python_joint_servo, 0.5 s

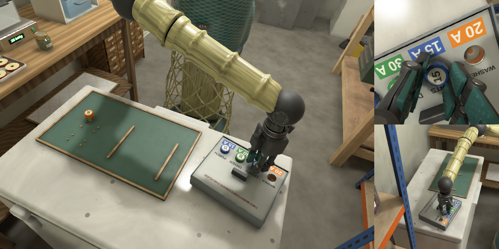R joints 103 -6 69 74 -70 -73 -44, 734 301 81, 0 0 -100, 88 47 0, 29. Torso joints 636. Base. Camera 1206 153 694, -67 -12 -73, -24 97 7
arm.servo_j([1.802, -0.099, 1.207, 1.285, -1.226, -1.274, -0.772])
arm.gripper.move(0.029)
torso.move(0.636)
base.move(0.000, 0.000, 0.000)

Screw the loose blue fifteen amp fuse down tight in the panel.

arm.servo_j([1.874, -0.133, 1.100, 1.282, -1.099, -1.192, 0.242])
arm.gripper.move(0.012)
torso.move(0.637)
